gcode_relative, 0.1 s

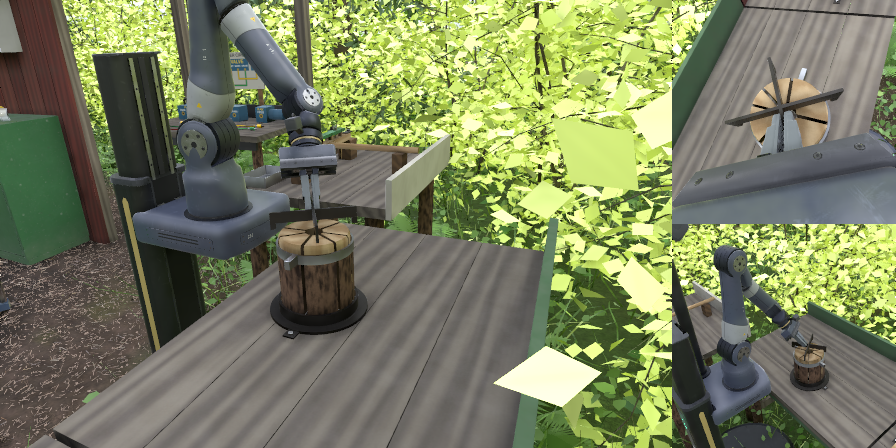R 375 -77 209, 36 -53 -77, -83 -56 0, 5. Base. Camera 808 -784 497, -44 82 -37, 89 46 -4

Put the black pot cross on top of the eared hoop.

G91 G1 X0.0 Y0.0 Z0.0 A0.0 B0.0 C0.0 S0.0
